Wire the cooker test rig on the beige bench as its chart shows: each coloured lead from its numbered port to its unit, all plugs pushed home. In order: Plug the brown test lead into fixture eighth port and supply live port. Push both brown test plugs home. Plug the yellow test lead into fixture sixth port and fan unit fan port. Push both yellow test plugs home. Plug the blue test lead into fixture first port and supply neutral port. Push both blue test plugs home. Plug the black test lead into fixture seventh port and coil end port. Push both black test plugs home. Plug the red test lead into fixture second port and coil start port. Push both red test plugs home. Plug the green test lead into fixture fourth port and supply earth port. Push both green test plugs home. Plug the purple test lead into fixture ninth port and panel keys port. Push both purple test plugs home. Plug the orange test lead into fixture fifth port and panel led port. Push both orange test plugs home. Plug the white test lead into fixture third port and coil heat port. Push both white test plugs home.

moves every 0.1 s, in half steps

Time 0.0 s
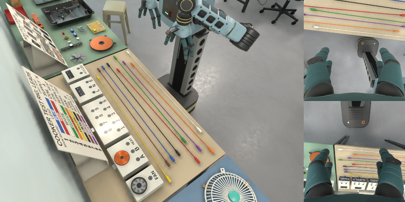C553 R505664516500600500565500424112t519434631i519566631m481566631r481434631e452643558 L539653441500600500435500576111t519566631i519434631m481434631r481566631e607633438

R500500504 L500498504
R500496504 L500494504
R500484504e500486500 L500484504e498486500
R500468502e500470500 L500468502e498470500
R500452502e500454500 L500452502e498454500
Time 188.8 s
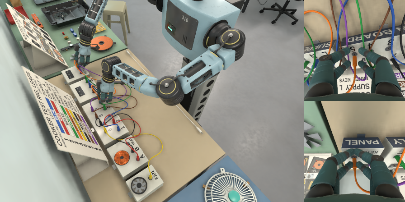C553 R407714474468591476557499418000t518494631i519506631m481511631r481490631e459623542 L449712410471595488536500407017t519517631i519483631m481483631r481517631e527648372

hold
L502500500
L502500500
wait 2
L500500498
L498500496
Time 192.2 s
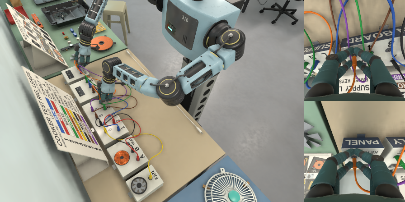C553 R407714474468591476557499418000t518494631i519506631m481512631r481490631e459623542 L449713410471595488536500407000t519504632i519493633m481489631r481512631e527649372

Rt500492500i500508500m500503499r500496499 Lt500509499i500493498m500497500r500502500
Rt500490501i500511501m500505500r500494500 Lt500512499i500490499m500494500r500504500
Rt500492501m500505500r500494500 Lm500494500r500504500
hold
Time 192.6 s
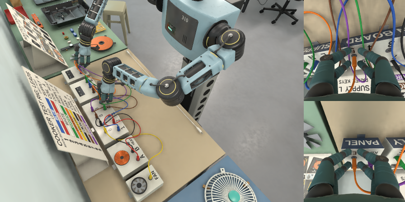C553 R407714474468592476557499418013t519486631i519515631m481516631r481484631e459623542 L449713410471595488536500407015t519516631i519485631m481484631r481516631e527649372

Rt500495500i500504500r500498500 L504500500m500498500
Rt500496500i500502500
R500496498502500498500 L502496498
R500488496506500494500i500501500 L502488498
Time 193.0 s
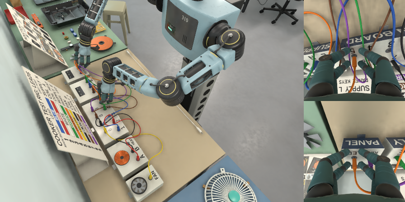C553 R407714474468592477557499418019t519482631i519517631m481517631r481483631e459623542 L449713410471595488536499407017t519517631i519483631m481483631r481517631e527649372

R498480496508500492500 L502482498
R498474494510500488500t500501500i500499500 L504478498
R498476494510500490500t500502500i500499500 L504480500
L504486500
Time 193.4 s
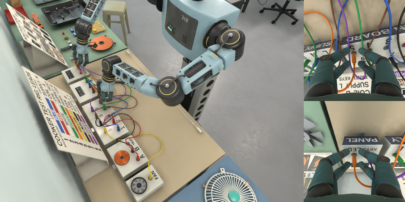C553 R406711473474595481557500418018t519483631i519517631m481517631r481483631e457621540 L449710410471595488536500407017t519517631i519483631m481483631r481517631e527648371

hold
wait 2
R504496500
hold
R504496498 L502500500
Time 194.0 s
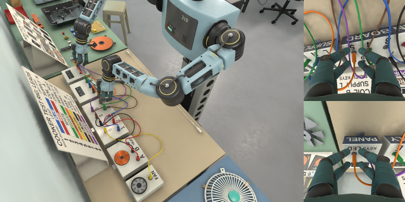C553 R406710473474595482557500418017t519483631i519517631m481517631r481483631e457621539 L449710410471595488536499407017t519517631i519483631m481483631r481517631e527648371

hold
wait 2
Rt500504500i500495500m500495500r500505500 Lt500496500i500506500m500505500r500496500
hold
Rt500505500i500495500m500495500r500505500 Lt500496500i500506500m500505500r500496500
